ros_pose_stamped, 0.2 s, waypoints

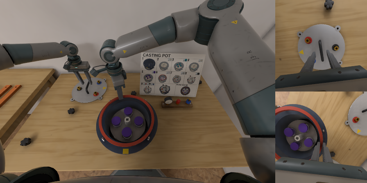R 483 109 155, -3 -1 -100, 92 38 -4, 11. L 667 396 76, 0 0 -100, -8 100 0, 48. Base. Camera 133 4 604, 65 1 -76, 2 -100 0
right_pose: {position: {x: 0.4826, y: 0.1090, z: 0.1554}, orientation: {x: -0.556, y: -0.831, z: 0.016, w: 0.010}}
right_gripper: {position: 0.0114}
left_pose: {position: {x: 0.6665, y: 0.3960, z: 0.0762}, orientation: {x: 0.042, y: -0.999, z: 0.002, w: 0.002}}
left_gripper: {position: 0.0485}
base: {forward: 0.0000, left: 0.0000, turn_left: 0.000}

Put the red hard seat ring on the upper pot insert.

right_pose: {position: {x: 0.4831, y: 0.1080, z: 0.1323}, orientation: {x: -0.556, y: -0.831, z: 0.021, w: 0.013}}
right_gripper: {position: 0.0000}
left_pose: {position: {x: 0.6678, y: 0.3960, z: 0.0505}, orientation: {x: 0.042, y: -0.999, z: 0.002, w: 0.001}}
